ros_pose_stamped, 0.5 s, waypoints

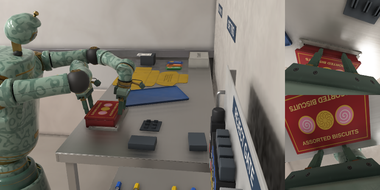R 410 91 52, 15 -3 -99, -17 -98 0, 60. L 574 57 59, -15 3 -99, -17 -98 0, 60. Base. Camera 677 -1336 651, 0 94 -35, 100 -1 -3
right_pose: {position: {x: 0.4100, y: 0.0910, z: 0.0518}, orientation: {x: 0.993, y: -0.088, z: 0.076, w: 0.006}}
right_gripper: {position: 0.0601}
left_pose: {position: {x: 0.5741, y: 0.0572, z: 0.0585}, orientation: {x: -0.993, y: 0.087, z: 0.078, w: 0.008}}
left_gripper: {position: 0.0601}
base: {forward: 0.0000, left: 0.0000, turn_left: 0.000}

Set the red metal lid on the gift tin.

right_pose: {position: {x: 0.4153, y: 0.0899, z: 0.0440}, orientation: {x: 0.993, y: -0.088, z: 0.084, w: 0.006}}
left_pose: {position: {x: 0.5699, y: 0.0575, z: 0.0493}, orientation: {x: -0.992, y: 0.087, z: 0.087, w: 0.009}}
base: {forward: -0.0001, left: 0.0001, turn_left: 0.000}
